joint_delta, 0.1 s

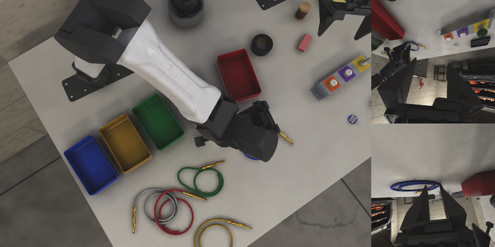R joints 34 21 112 15 56 -41, 380 -3 13, 6 71 -71, -100 9 0, 29. L joints 14 -30 120 54 79 -18, 291 223 171, 51 -33 -79, 57 82 3, 75. Camera 418 -210 720, -18 8 -98, 46 89 -1

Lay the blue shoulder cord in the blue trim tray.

R499500501498496500498
